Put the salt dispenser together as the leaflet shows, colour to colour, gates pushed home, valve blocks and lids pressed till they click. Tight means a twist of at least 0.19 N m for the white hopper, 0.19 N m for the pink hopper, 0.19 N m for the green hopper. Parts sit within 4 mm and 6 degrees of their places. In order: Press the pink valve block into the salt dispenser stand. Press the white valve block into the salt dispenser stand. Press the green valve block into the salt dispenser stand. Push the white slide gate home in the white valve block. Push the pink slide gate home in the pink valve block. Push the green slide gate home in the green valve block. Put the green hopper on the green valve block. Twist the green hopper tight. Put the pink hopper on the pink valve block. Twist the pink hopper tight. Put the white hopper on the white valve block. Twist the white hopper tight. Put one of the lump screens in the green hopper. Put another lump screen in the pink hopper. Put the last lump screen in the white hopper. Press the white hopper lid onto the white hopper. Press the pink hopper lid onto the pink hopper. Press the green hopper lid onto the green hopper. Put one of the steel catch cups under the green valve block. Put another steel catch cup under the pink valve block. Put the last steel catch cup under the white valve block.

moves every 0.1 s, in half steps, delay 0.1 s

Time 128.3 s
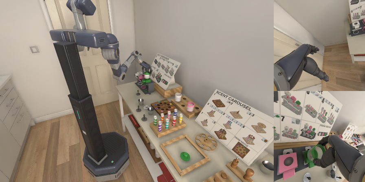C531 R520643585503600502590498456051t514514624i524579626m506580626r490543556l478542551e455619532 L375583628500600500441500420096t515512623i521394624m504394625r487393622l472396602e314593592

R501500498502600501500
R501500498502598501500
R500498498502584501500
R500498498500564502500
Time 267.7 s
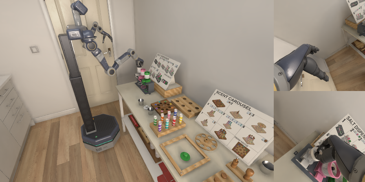C531 R501643629501600503578497563002t516534624i516557626m507545565r490542557l479541552e426626566 L399583712500600500409500459096t515512623i521394624m504394625r487393622l472396602e329593711

Rt500498500i500501500
Rt500497500i500503500
Rt500495500i500505500
Rt500494500i499508500m500500502r500500502l500499502
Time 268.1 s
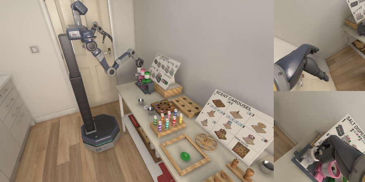C531 R501643629501600503578497563002t515534624i516557625m507545565r490542557l479541552e426626566 L399583712500600500409500459096t515512623i521394624m504394625r487393622l472396602e329593711

Rt500493500i499509500r500500503l500498504
Rt499491501i498510500m500498505r500499504l500499503
Rt499490501i498511501m500498505r500500503l500500503
R500504498t500490502i498512502m500500502r500500502l500500503
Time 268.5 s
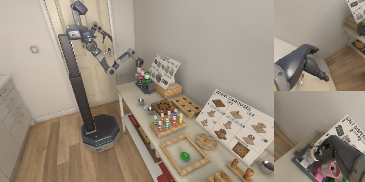C531 R501642629502600503578497563002t515533623i516558624m507543570r490542562l478540556e427626566 L399583712500600500409500459096t515512623i521394624m504394625r487393622l472396602e329593711

R500496498t500489502i498513502m500500502r500500502l500500502
R499480496t500489502i498513502m500500502r500500502l500500502
R500460490t500489502i498513502e520490499
R501446477t501501500i500502500m499500502r500499502l501499501
